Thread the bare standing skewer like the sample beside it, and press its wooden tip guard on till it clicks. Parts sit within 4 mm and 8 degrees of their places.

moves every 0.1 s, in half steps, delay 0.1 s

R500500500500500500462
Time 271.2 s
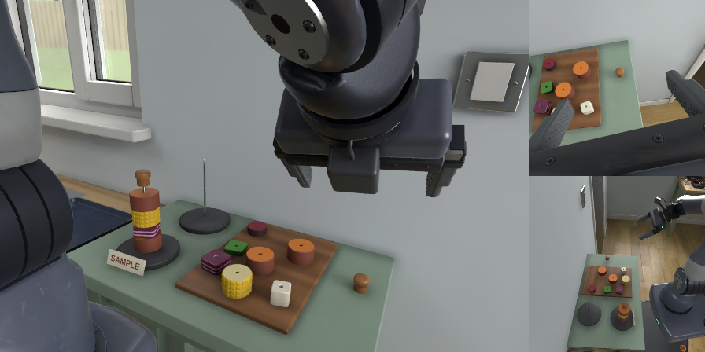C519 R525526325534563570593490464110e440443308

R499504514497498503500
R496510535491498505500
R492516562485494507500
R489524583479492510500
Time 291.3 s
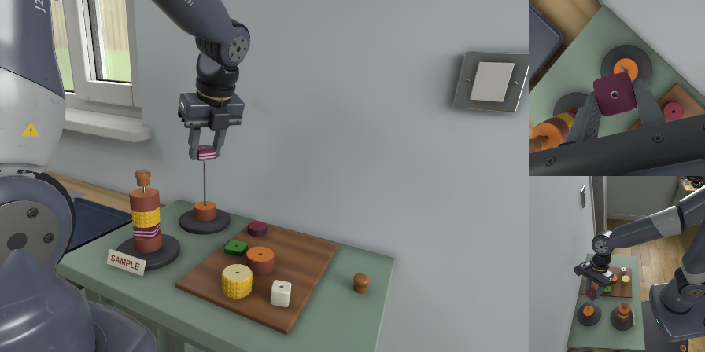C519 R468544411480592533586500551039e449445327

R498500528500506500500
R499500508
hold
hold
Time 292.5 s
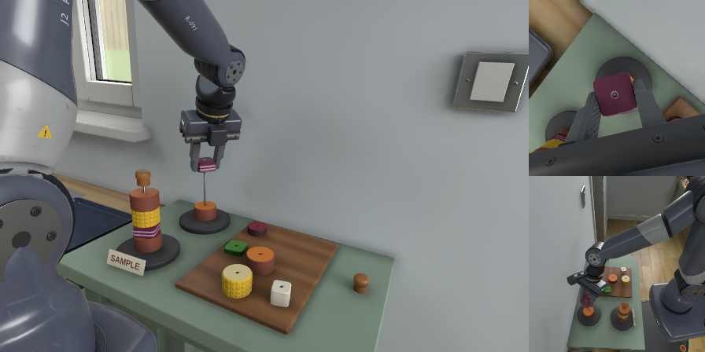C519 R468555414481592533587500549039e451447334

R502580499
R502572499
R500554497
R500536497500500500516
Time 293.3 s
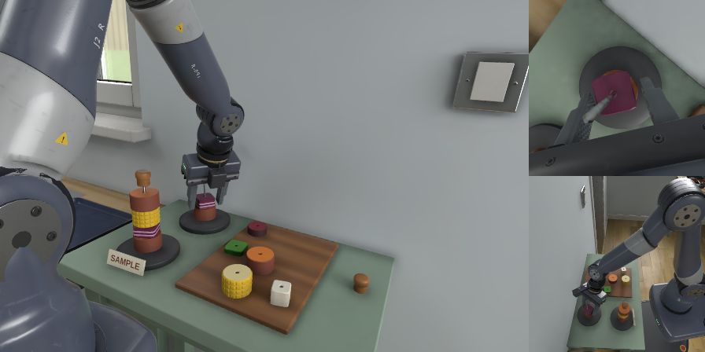C519 R468574414481592533587500549055e458453348

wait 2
R510482484
R518464466500500500513
R527452443
R532452426500502500500
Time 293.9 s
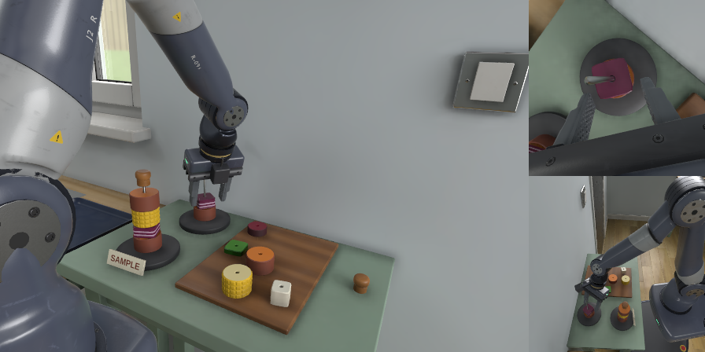C519 R470569409481592533587500549061e457451343

R530464427500514500500
R525480437497528500500
R525492437494536500500
R525498431494538500500
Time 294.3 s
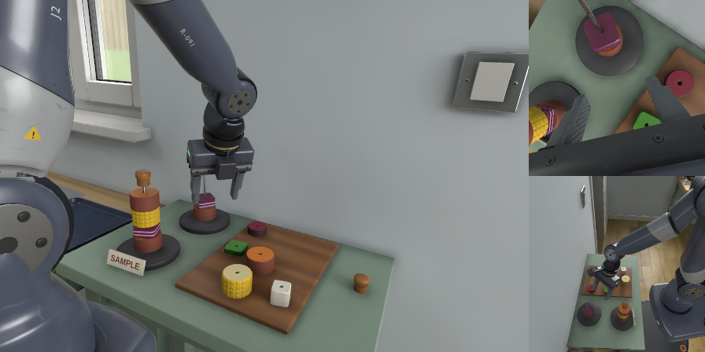C519 R476563395486593535593501537068e453446329

R526500423494538500500
R528502419494536500500
R528504421494536500500
R527506427496536498500
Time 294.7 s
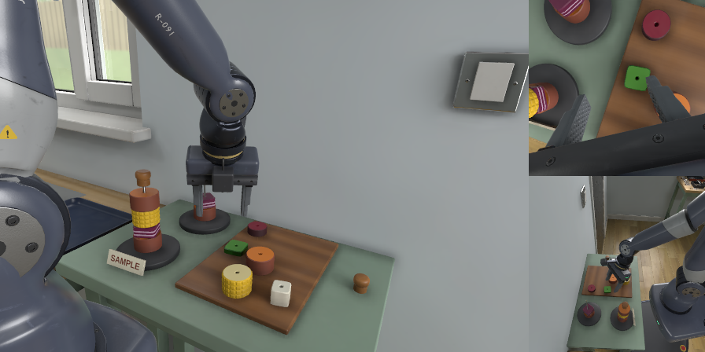C519 R482563378495594534600501510068e449444319

R523506438495536497500
R520508443493536498500
R521514438494526500500
R523522428497514500500
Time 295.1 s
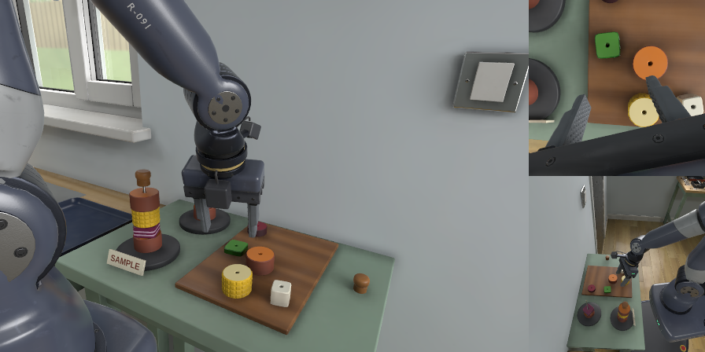C519 R487565365505595530599500483068e445443313

R519526436
R514526454
R509518477
hold
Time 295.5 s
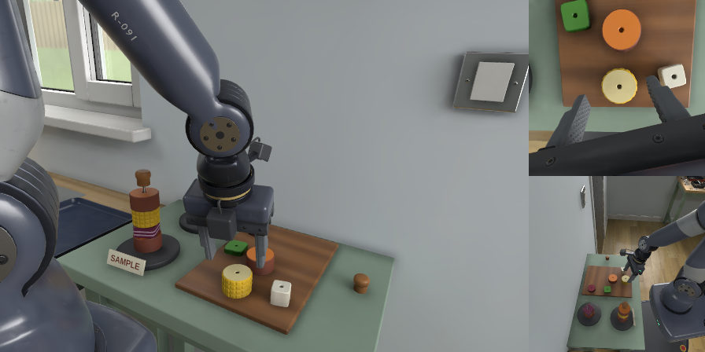C519 R491570353506595530598500480068e447443313

R500500500
hold
hold
hold
hold
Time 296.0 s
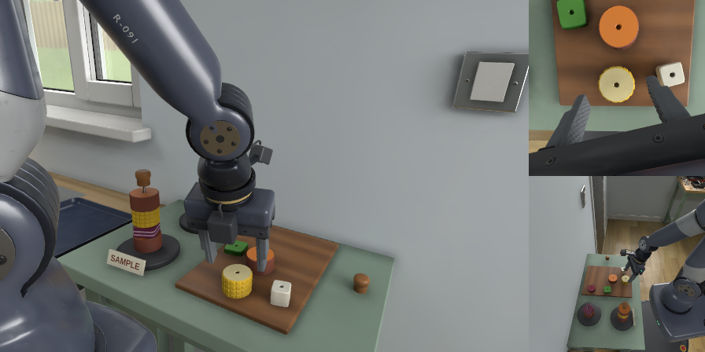C519 R491570353506595530598500480068e448443313

R500500503
hold
R500500500
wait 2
R501516502
R501534504500500500490
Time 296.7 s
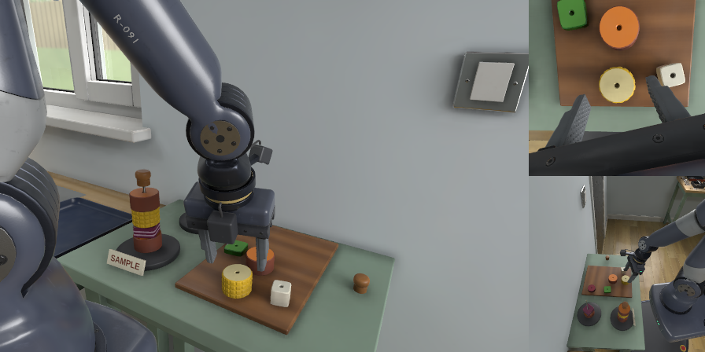C519 R491571353506595530598500480068e448443313

R501544504
R500542503502500499500
R501538502
R500532500500500500500
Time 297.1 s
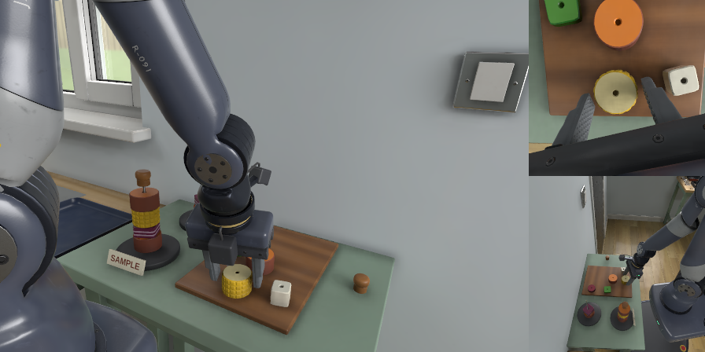C519 R491580354506595530598500480058e459445319

R500518500
hold
hold
R500500500500500500485
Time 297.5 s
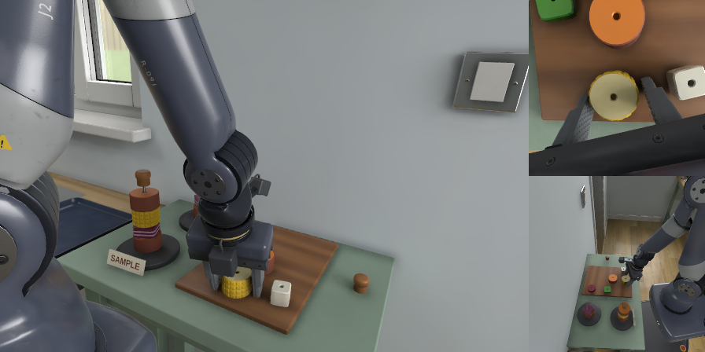C519 R491583354506595530598500480058e464447323

hold
hold
hold
hold
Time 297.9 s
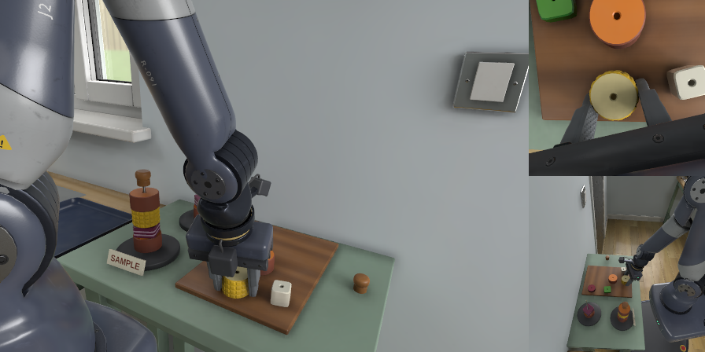C519 R491583354506595530598500480045e464447323

hold
R494476502
R487450506502498499500
R478436527502488499500
R473434552500478500500
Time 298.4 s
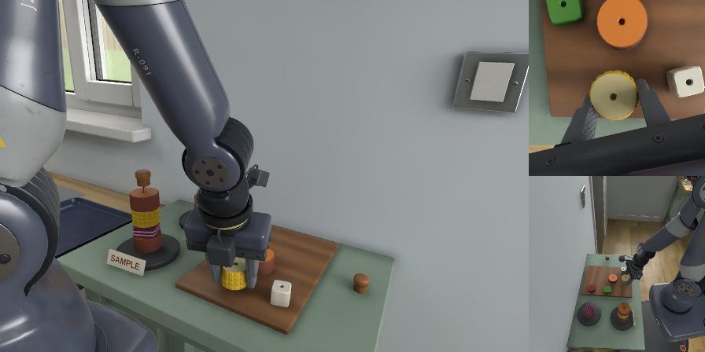C519 R490578354506595530598500480045e457445319

R470430570500470500500
R467428578501468502500
R465426582501468502500
R465428582501468502500
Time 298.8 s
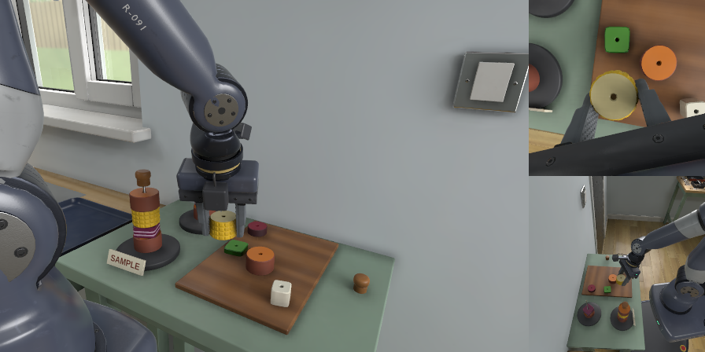C519 R483563368500595531600499500045e444443312

R466432584501466502500
R468442585501466502500
R468452592501468502500
R469464597501470502500
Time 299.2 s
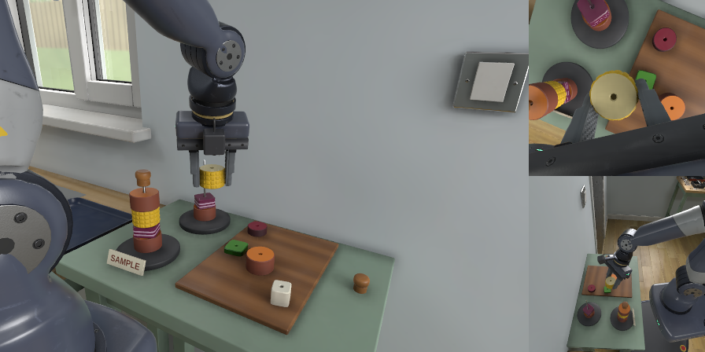C519 R476549385493595530597500524045e442443312

R472482600501474502500
R476494599501476502500
R482500581501480502500
R487504556501486502500
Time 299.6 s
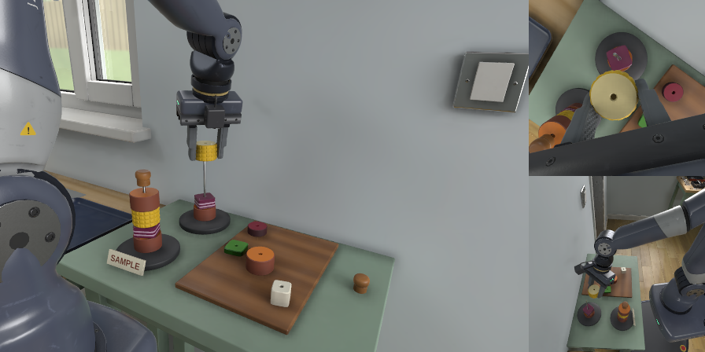C519 R470544406487595527590500543045e447444325

R493502529
R499500508502498499500
hold
hold
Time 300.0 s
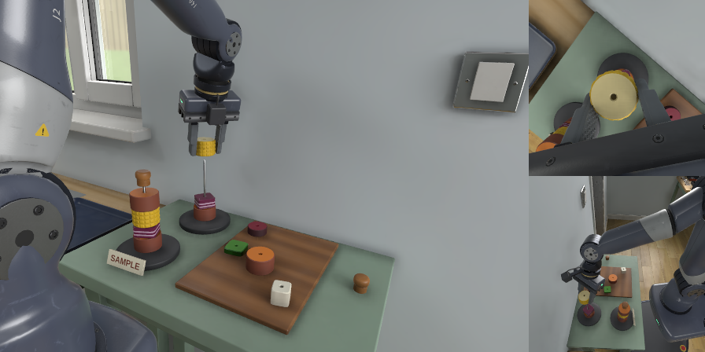C519 R468544414485595527587500549045e449446331

hold
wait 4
R500504497
R502510499
R502518499
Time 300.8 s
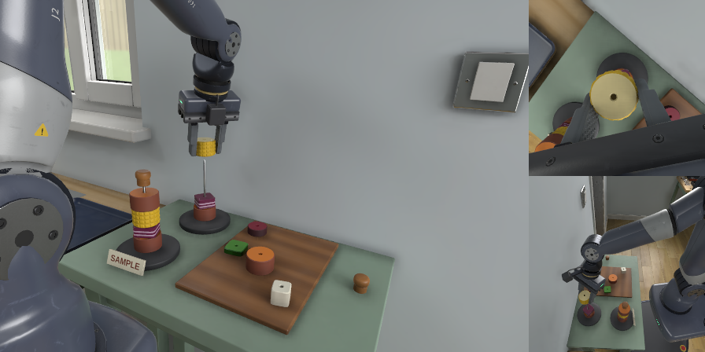C519 R468545414485595527587500549045e449446331

R500526497
R500540497
R500554500
R502570499
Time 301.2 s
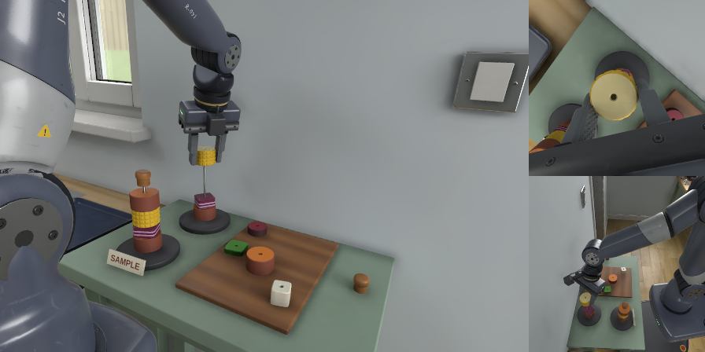C519 R468551414485595527587500549045e450447334

R500578497
R500566497
R502546499500500500516
R502522499
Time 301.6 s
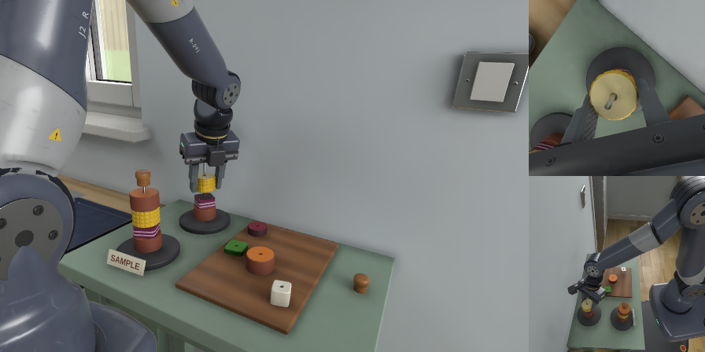C519 R468566414485595527587500549045e454451343

hold
hold
hold
hold
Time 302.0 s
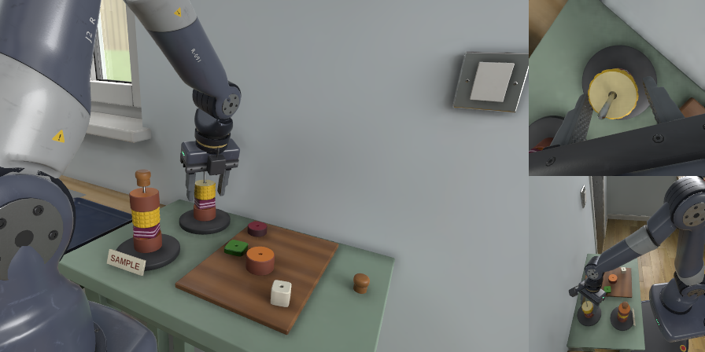C519 R468569414485595527587500549061e455452345

R509484482
R520472465500500500511
R533470449500506500500
R539478441500514500500
R539486441500524500500
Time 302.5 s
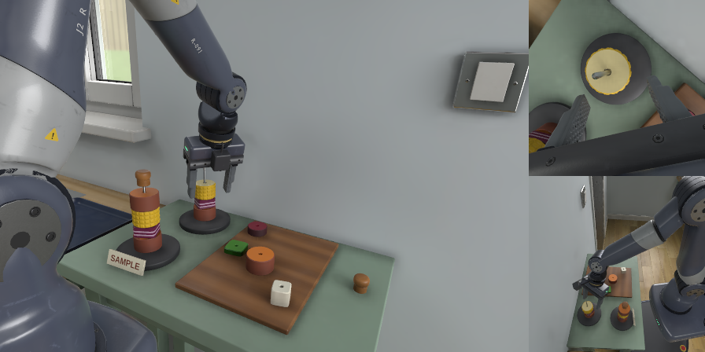C519 R472565408485595527588500548072e454449338

R537494448500532500500
R541498444498538501500
R546502434497538500500
R547504431499536498500
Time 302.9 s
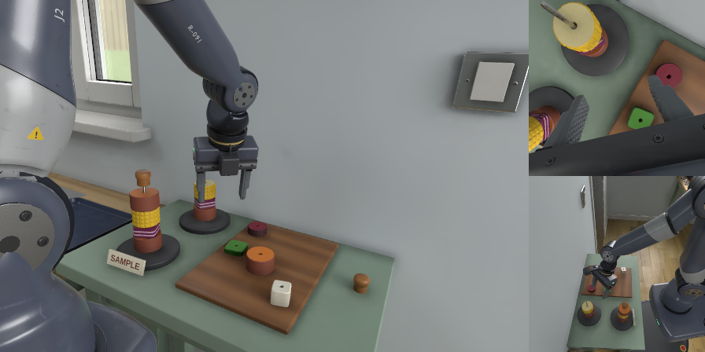C519 R481563395491595530596500527072e454446330

R545504436500536500500
R541506444500538500500
R537508450499536498500
R537514448499524498500
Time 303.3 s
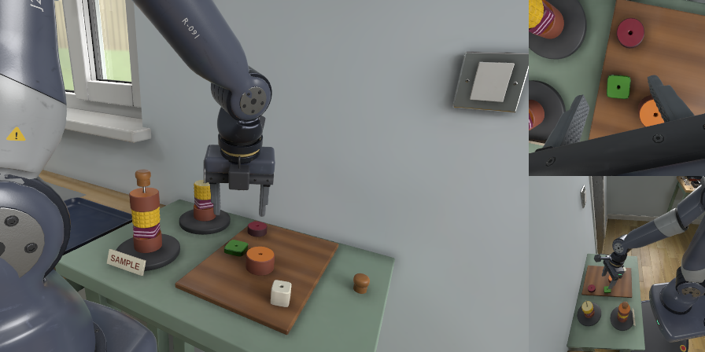C519 R490564382500595531600501499072e453445323

R539522441497514500500
R534526447
R524526461
R513516481
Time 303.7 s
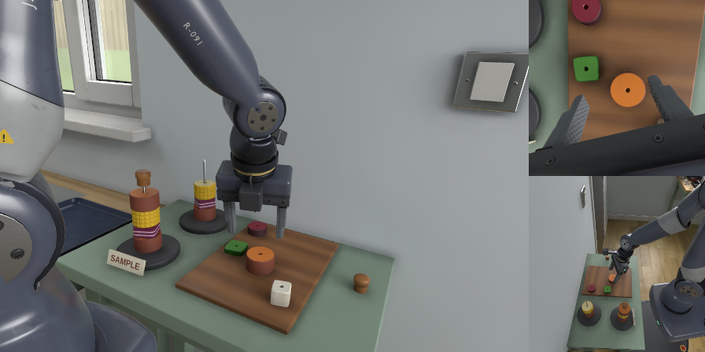C519 R498568370504595530599500486072e456445322

hold
R500500500
hold
R500502500
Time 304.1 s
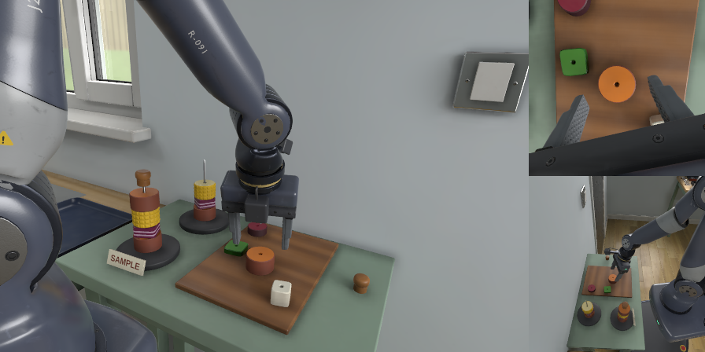C519 R500570368504595529599500487072e458446322

R500516503
R500532503500500500490
R500542503
R500544503
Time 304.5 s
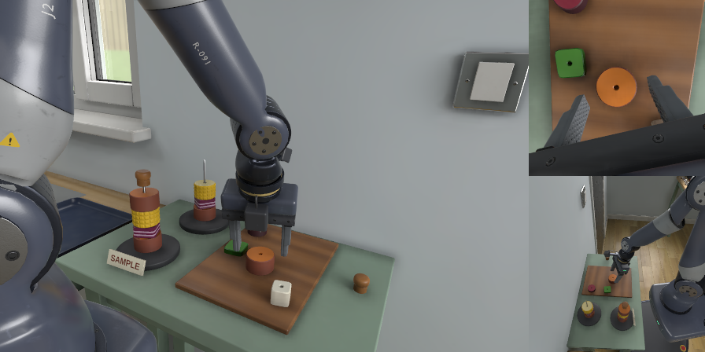C519 R500575368504595530599500487066e461447325

R500538503
R500530503
R500516500
R500506500
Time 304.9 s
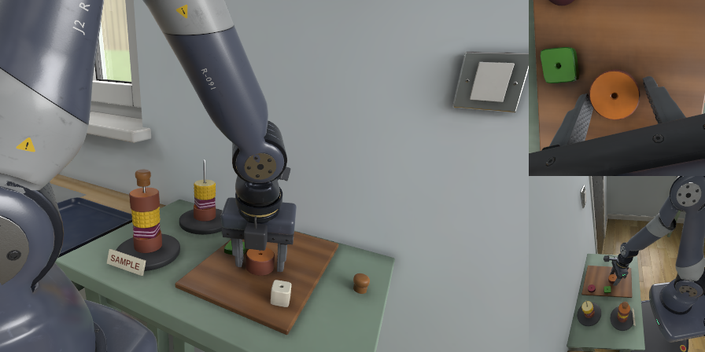C519 R500583369504595530599500487062e469450330

hold
R500500500500500500485
hold
hold
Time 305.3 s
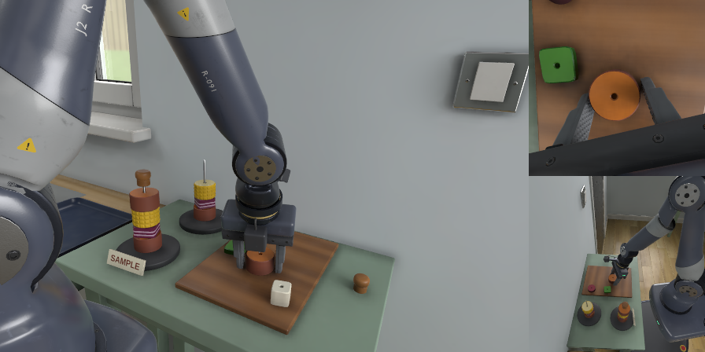C519 R500583369504595530599500487052e469451331

hold
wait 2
R498478501
R495456507
R484442521502490499500
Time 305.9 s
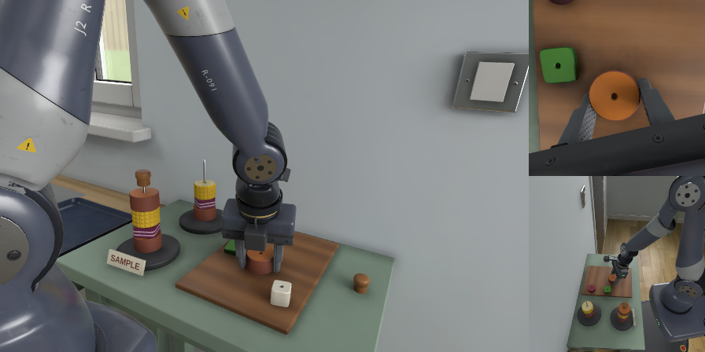C519 R500581369504595530599500487049e468450330

R473436539500480500500
R465430551500476500500
R460428558500474500500
R457430560501472502500
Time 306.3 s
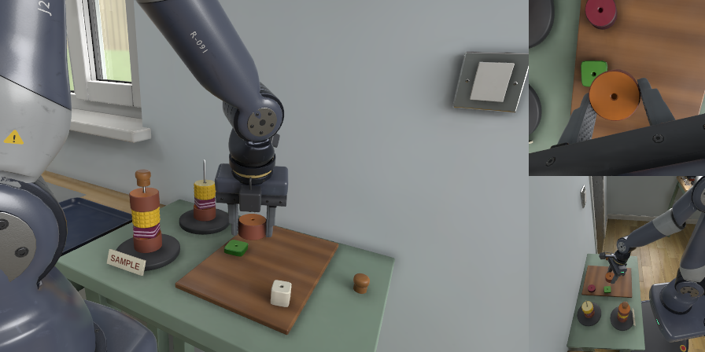C519 R495568377501595530600500498049e456445324

R457430560501472502500
R457434560501470502500
R457438563500468500500
R454452566500470500500
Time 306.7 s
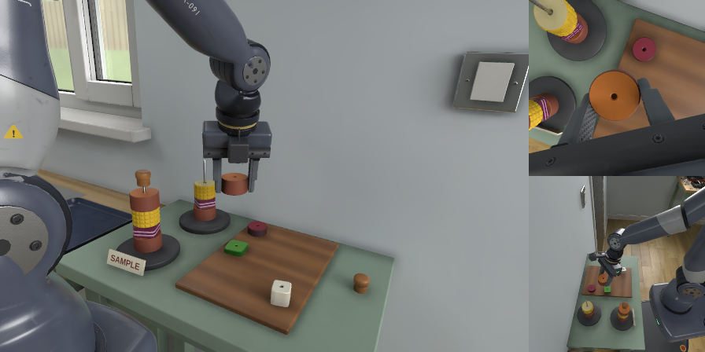C519 R485553390494595529598500520049e449444321

R452462570501472502500
R449476572501474502500
R450488571501478502500
R460496558501482502500
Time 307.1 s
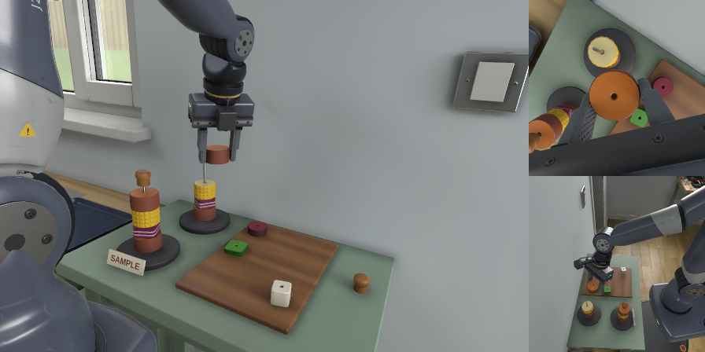C519 R475544404488596527592500540049e448445325

R473500539501486502500
R486500520
hold
hold
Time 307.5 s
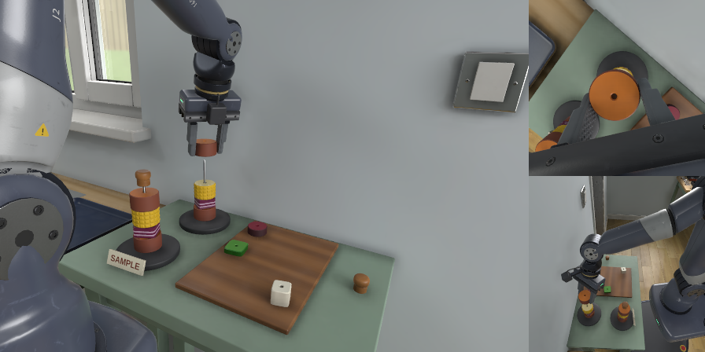C519 R468544414485595526587500549049e449446331

hold
R500506497
R500512497
R500520500
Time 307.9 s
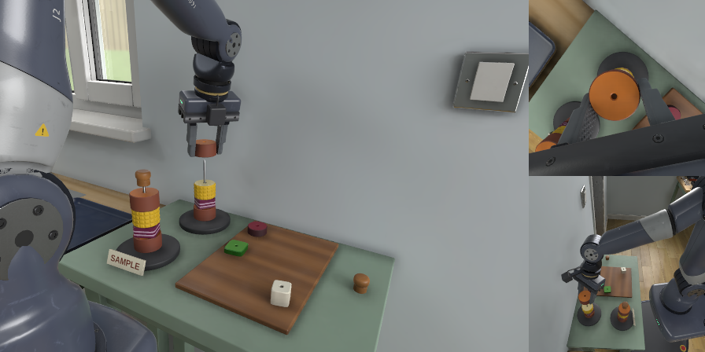C519 R468546414485595526587500549049e449446332

R500524500
R500530497
R500534497
R502542499
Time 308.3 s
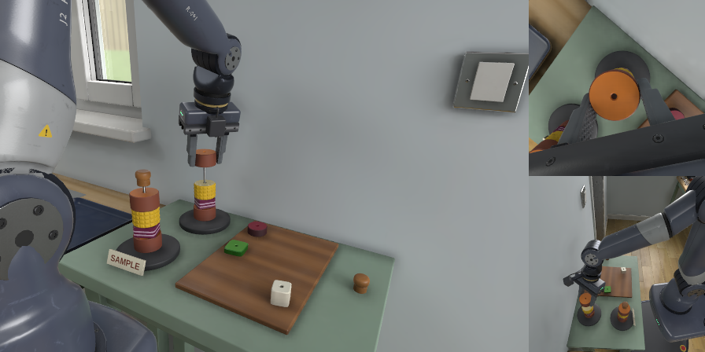C519 R468551414485595526587500549049e450447334

R502546499
R502538499
R502526499502500499516
R500514497
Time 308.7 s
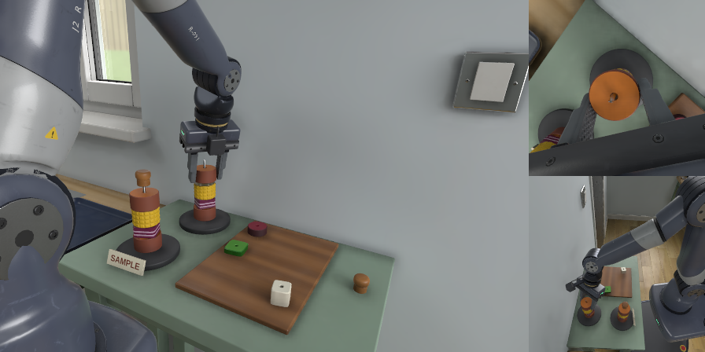C519 R468560414485595526587500549049e452449339

R500504497500500500500
hold
hold
hold
R513486484
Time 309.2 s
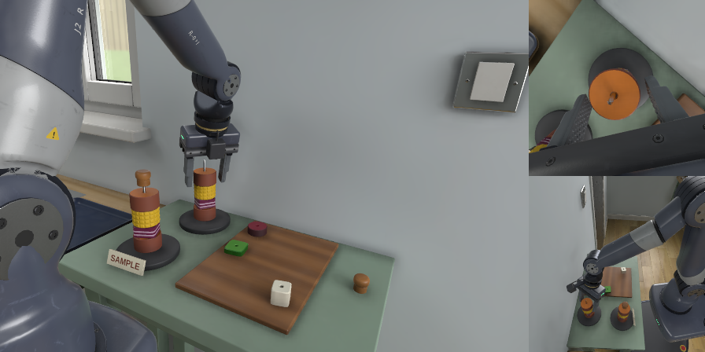C519 R468561414485595526587500549065e453449340

R525474468500500500483
R541476455500506500500
R554486452500512500500
R556494455500522500500
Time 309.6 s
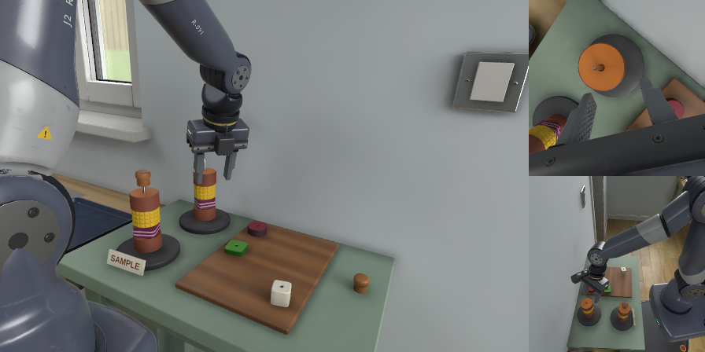C519 R475557407486595527588500547049e453447335

R554502459500532500500
R563510454497536500500
R575512447499536498500
R580514443500536500500
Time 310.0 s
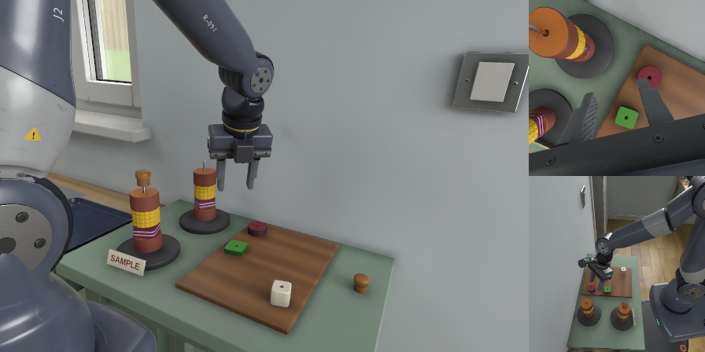C519 R488558397492595529597500525048e454446330

R583514443500538500500
R584516442499538498500
R583516440499536498500
R581516441499536498500
